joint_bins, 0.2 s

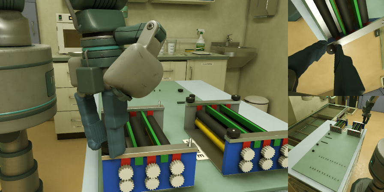R joints 63 53 87 3 34 71, 333 -574 112, 7 -8 -99, 69 -72 11, 24. Torso joints 283. Base. Camera 296 -905 296, 24 93 -28, 97 -25 1

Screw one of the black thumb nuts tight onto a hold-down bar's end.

127 128 128 113 128 228 1 128 128 128 128
